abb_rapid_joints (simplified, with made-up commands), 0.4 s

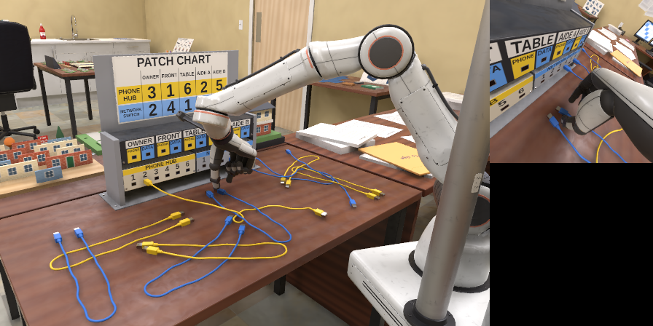R joints -56 29 90 -65 82 105, 531 423 47, 15 12 -98, 63 -78 1, 23, tips 21 36 176, 22 98 178, 9 62 106, -14 57 94, -31 56 84. Torso joints 330. Base. Camera -505 655 508, 90 -26 -36, -27 -96 2
MoveAbsJ [-55.5,28.9,89.6,-65.4,82.1,104.9], v10, fine, tool0;
g_MoveTo 22.9;
Set_thumb [21.2,35.5,176.3];
Set_index [21.6,97.5,178.2];
Set_middle [8.9,61.9,105.5];
Set_ring [-13.9,57.3,94.0];
Set_little [-30.6,55.8,84.4];
Set_torso [330.5];
Set_base [0.0,0.0,0.0];

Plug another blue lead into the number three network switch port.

MoveAbsJ [-55.5,31.0,87.6,-65.5,85.2,106.5], v30, fine, tool0;
g_MoveTo 16.7;
Set_thumb [21.2,39.5,176.3];
Set_index [21.6,92.5,178.2];
Set_middle [8.9,61.9,104.5];
Set_ring [-13.9,57.3,93.0];
Set_little [-30.4,55.8,84.1];
Set_base [0.1,0.1,0.0];
